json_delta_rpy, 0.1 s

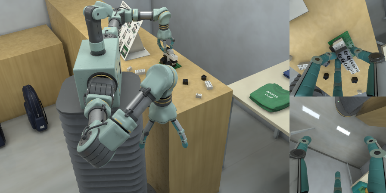R 278 -441 1291, 0 0 -100, 89 46 0, 142, tips 0 -82 147, 71 41 147, -71 41 147. L 351 609 1055, 3 0 -100, 88 48 3, 29, tips 0 46 146, 10 -6 146, -10 -5 146. Base. Camera 240 -1233 2048, -2 80 -59, 100 -2 -5

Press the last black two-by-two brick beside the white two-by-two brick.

{"right": {"position": {"x": 0.1, "y": 0.4, "z": 0.1}}, "left": {"position": {"x": 0.9, "y": -5.3, "z": 12.8}, "rotation": {"roll": 0.0, "pitch": 0.0, "yaw": -1.0}}}
